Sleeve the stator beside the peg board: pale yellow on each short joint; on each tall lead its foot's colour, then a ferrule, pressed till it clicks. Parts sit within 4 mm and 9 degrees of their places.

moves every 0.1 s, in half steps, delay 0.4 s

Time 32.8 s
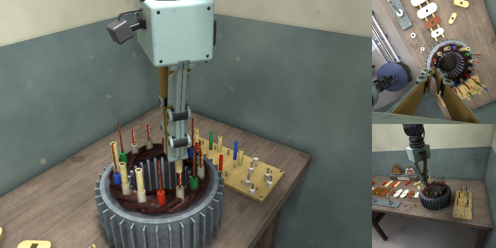C531 R496579361500600500468500595011e563411310

hold
R500504500
hold
hold
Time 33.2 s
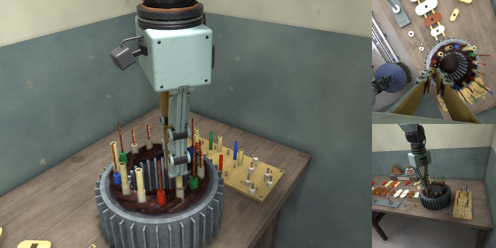C531 R496587362500600500468501595011e559415313

hold
hold
hold
R500488500
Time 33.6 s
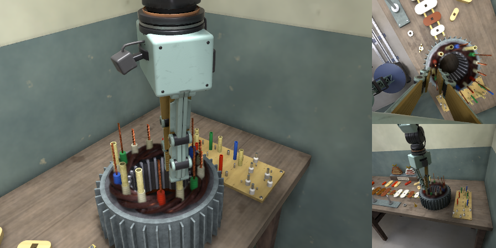C531 R496588361500600500468500595020e558416314

R500472500
R501448503
R502432512500496500500
R504428536498490499500
R507440566498486499500
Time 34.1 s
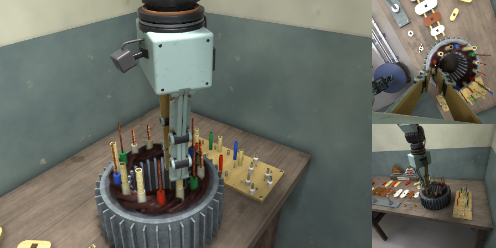C531 R496587362500600500468500595020e559415313

R511462593498484499500
R514478606500482500500
R514496612501478498500
R513508614501476498500
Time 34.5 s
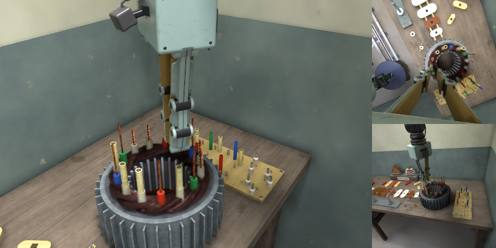C531 R496573366500600500464500593021e565410310

R513520614503476499500
R514528612504476502500
R513536608504476502500
R512544605504474500500
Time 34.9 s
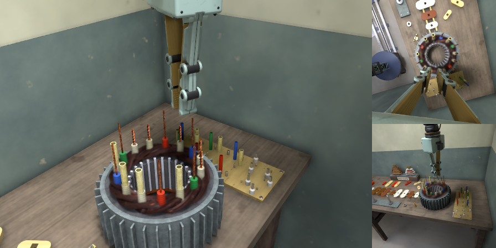C531 R499569388500600499451501587020e568414320

R512556601504474500500
R512564594504476502500
R510576589506478502500
R508584579506478502500
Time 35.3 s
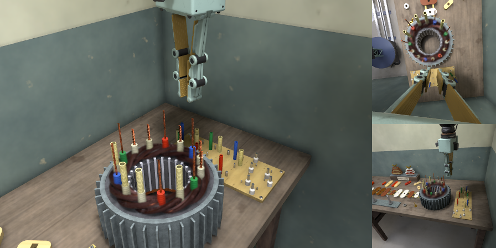C531 R502574411500600498436502577021e566424335

R507594566506478502500
R507600555504480502500
R505600539504486500500
R503592525506490500500
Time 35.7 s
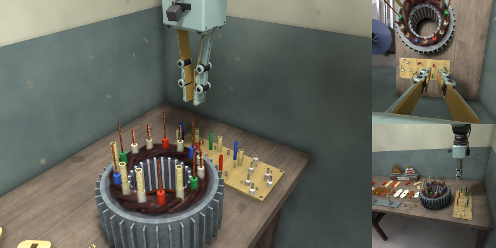C531 R504586428500600498425502566020e564438351

R501568509506494502500
R501546503
R500520500
hold
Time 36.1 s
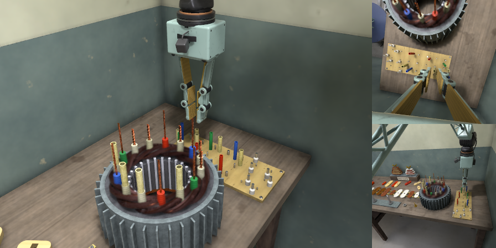C531 R506608440501600498416502554020e561453363

hold
hold
R500516500
R500530500
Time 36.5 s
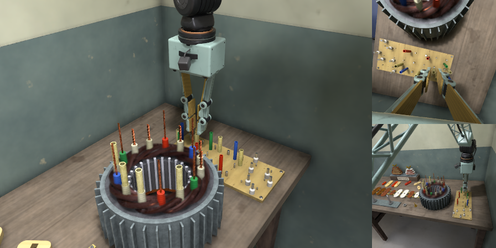C531 R506616441500600499415500553021e559458366

R500540500
R500534500
R500518500
hold
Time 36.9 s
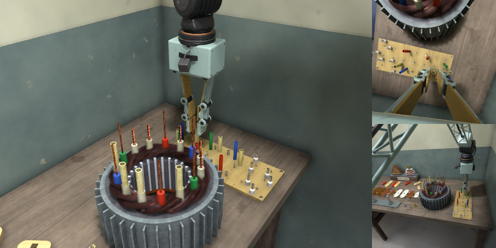C531 R506617441500600500415500553021e559459366

R500500500
R500500500500500500489
hold
hold
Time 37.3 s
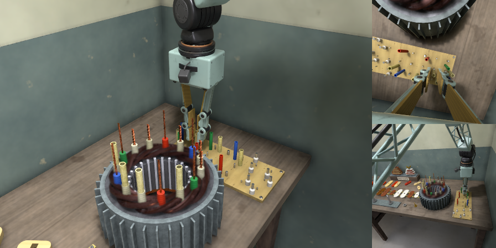C531 R506624441500600500415500553020e558463367

hold
hold
hold
hold
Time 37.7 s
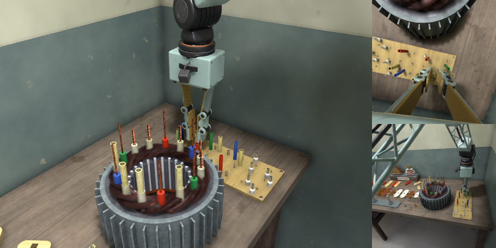C531 R506624441500600500415500553016e558463368

hold
R500488500
R500474500
R496452494500502500500
R488438486500506500500
R477424471500512500500
R468418458498516499500
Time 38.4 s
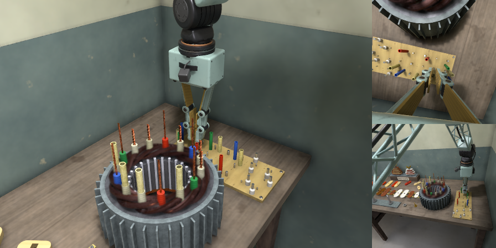C531 R506622441500600500415500553011e558462367

R459416448499520497500
R454418444499522497500
R453424441498524499500
R451426440498524499500
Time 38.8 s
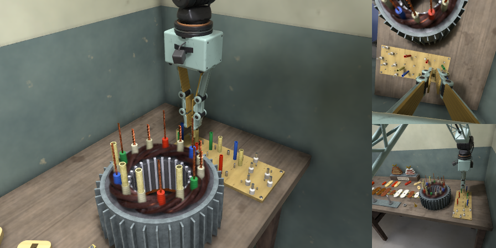C531 R503609437499600501418499558011e559454362

R450428438498524499500
R447432434498524499500
R448434433497524501500
R444440431497522501500
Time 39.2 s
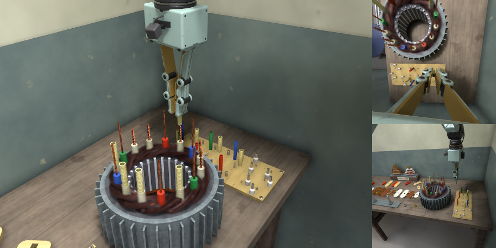C531 R494594427500600501428499569011e557443351

R443450428496520500500
R444464431496516498500
R454490444498512499500
R466510457
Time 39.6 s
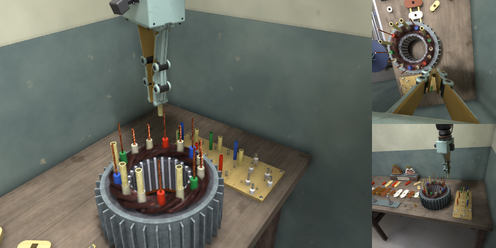C531 R482577411500600501443499582011e555435339

R481526479497502501500
R490528492
R499518497
hold
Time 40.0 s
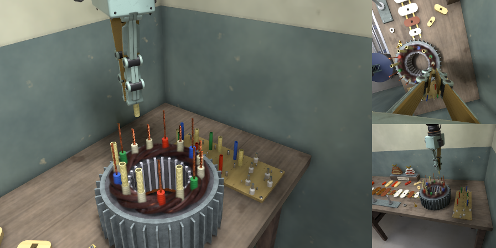C531 R471571398501600501452499588011e550431330

hold
hold
R500506500
R499510502
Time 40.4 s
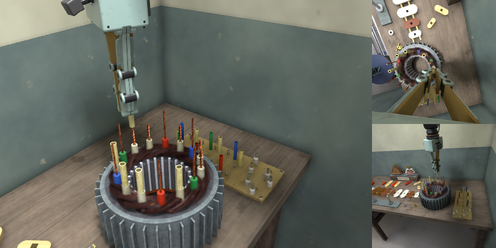C531 R469576396501600500452500588011e547433330

R497518501
R498524499
R501538498
R500548500
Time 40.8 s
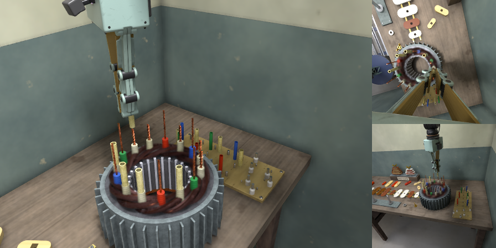C531 R469577396500600500452500588011e548433330

R500542500
R500528500502500501510
hold
R500504500
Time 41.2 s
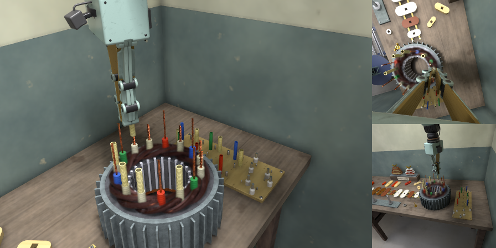C531 R469582396500600500452500588011e546436331

hold
hold
hold
hold
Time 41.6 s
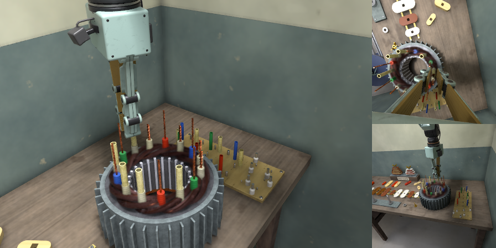C531 R469588396500600500452500588021e544438332

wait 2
R500488500
R500472500500502500500
R506448502500508500500
R515434506498516499500
R533434514498524499500
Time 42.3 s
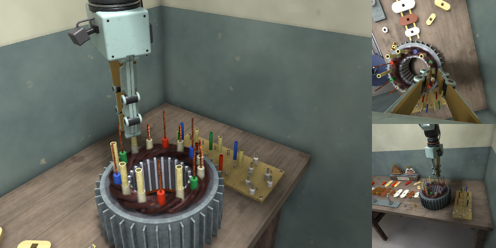C531 R469588396500600500452500588021e544438332

R552446522500528500500
R568472529500532500500
R577492533498534499500
R577512534498536499500
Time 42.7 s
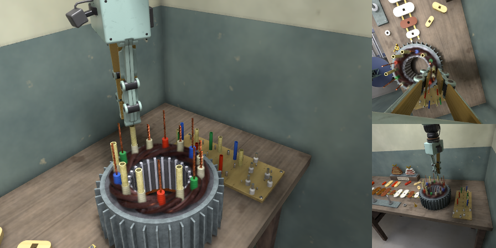C531 R470581396500600501456499590021e548434330

R574520531499536497500
R568526529501536498500
R565530527501536498500
R565532525501536498500
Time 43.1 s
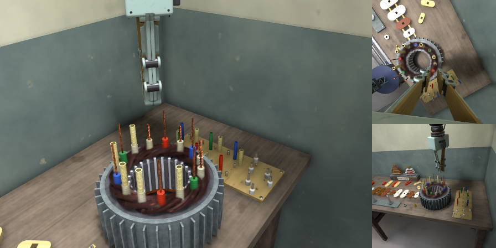C531 R482571401499600501476499597021e557427331

R561534526499536497500
R559538525499536497500
R559540525501534498500
R559544525501534498500
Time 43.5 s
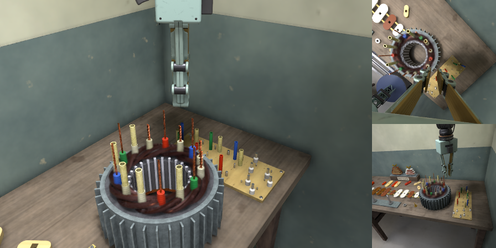C531 R499577408499600500506500600021e564425336

R557546524501536498500
R559554525501536498500
R559556525503536499500
R562566524503536499500
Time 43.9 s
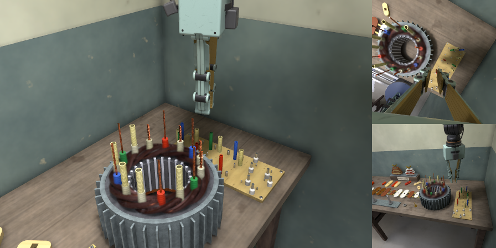C531 R512585413500600499532501595021e569426341

R557574524501534498500
R550576521500528500500
R537572516502520501500
R523554507503510499500
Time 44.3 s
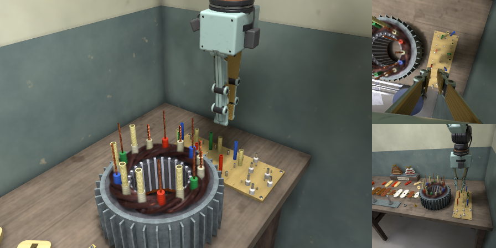C531 R524596418500600500556501583021e573430348

R508536501
R500516500
R500504500
hold
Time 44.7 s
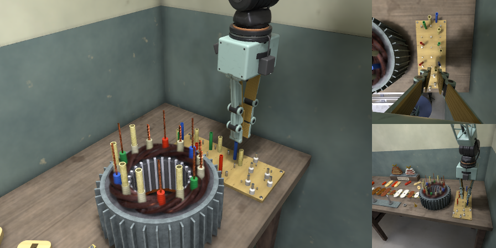C531 R535611423499600499572501569021e575437358

hold
R500514500
R500530500
R500538500
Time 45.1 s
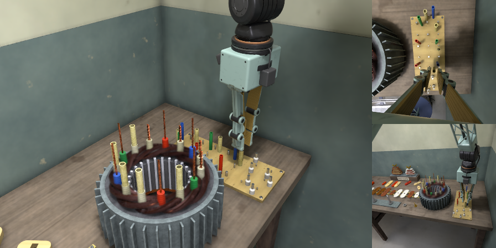C531 R536616423500600500573500569021e574440360

R500534500
R500520500
hold
hold
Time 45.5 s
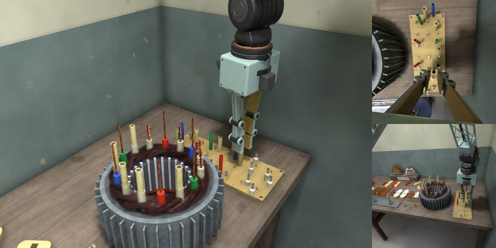C531 R536620423500600500573500569021e573441361

R500498500500500500488
hold
hold
hold
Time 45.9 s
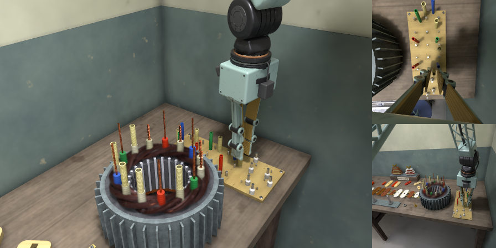C531 R536624423500600500573500569021e572444363

hold
hold
R500488500
R498472499
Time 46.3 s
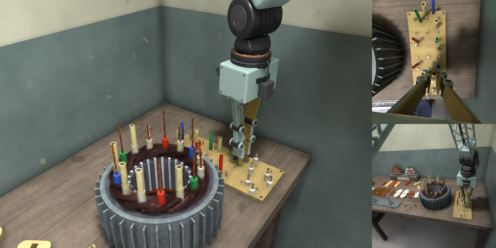C531 R536624423500600500573500569011e572444363

R496446494500504500500
R493424486500508500500
R484410471500514500500
R473408456500516500500
R465414444498520499500
R462418436496522498500
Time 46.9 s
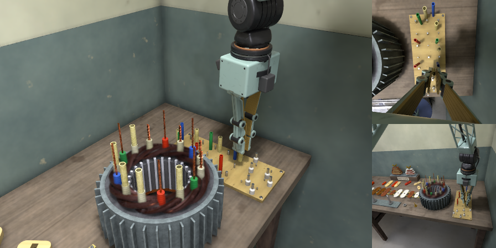C531 R535618423500600500573500568011e574440360

R458424430496522498500
R455430427498522499500
R455436422498522499500
R453440422496522500500
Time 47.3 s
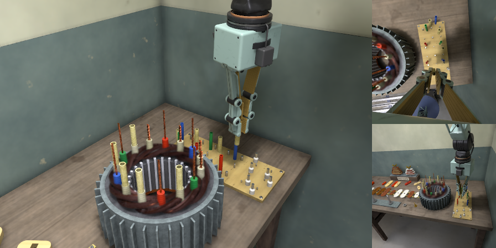C531 R530599414500600501581500559011e575427347

R450446418496520500500
R451454416496518500500
R455470422496512500500
R462488436497508501500
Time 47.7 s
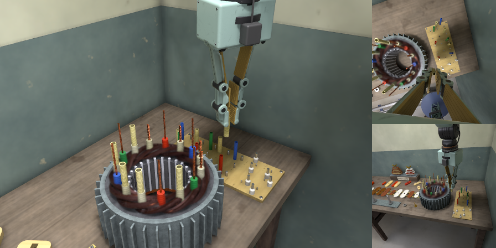C531 R522585401500600502588499547011e574417332

R474506459
R488516477
R496516494496500500500
hold
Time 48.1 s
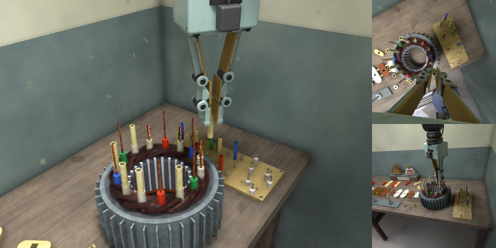C531 R511574382500600501594499533011e573410319

hold
hold
R500504500
R500510500
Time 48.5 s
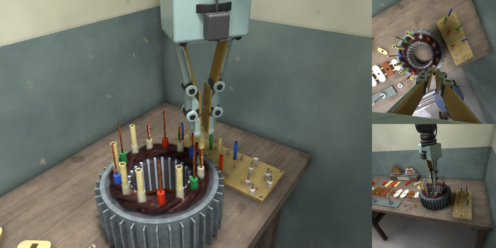C531 R507576377500600501595500531011e570411317

R500518500
R500524500
R500538500
R500548500
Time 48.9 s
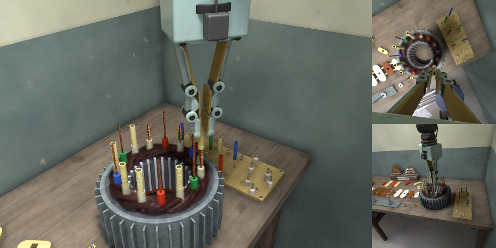C531 R507576377500600500595500531011e570411318

R500544500
R500528500502500501509
hold
R500504500
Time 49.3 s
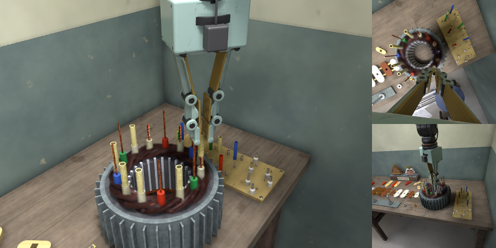C531 R507581377500600500595500531011e568413320

R500500500500500500500
hold
hold
R500488500
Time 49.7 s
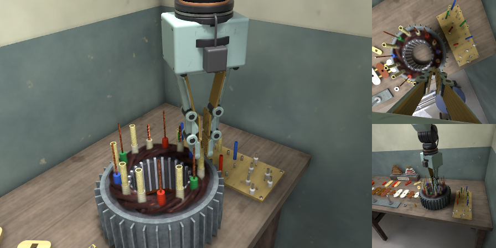C531 R507588377500600500595500531011e565416322

R499472502
R500446506500504500500
R497430516500508500500
R492432540500510500500
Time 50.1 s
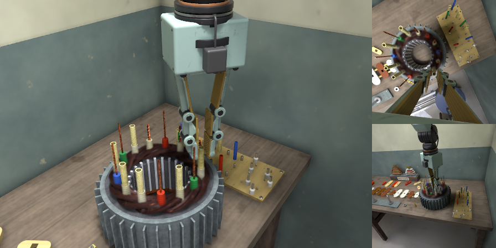C531 R507588377500600500595500531020e565416322

R486452564498512499500
R481480587498514499500
R478502599500516500500
R477524607500518500500
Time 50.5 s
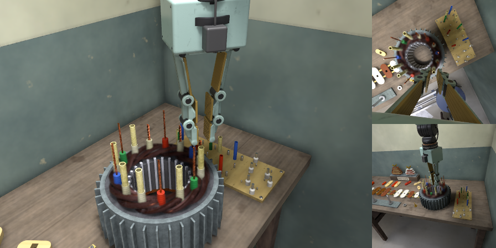C531 R507578378500600500596500529020e569412319

R477538605502520501500
R479546602504522502500
R479552597504522502500
R479560597504520500500
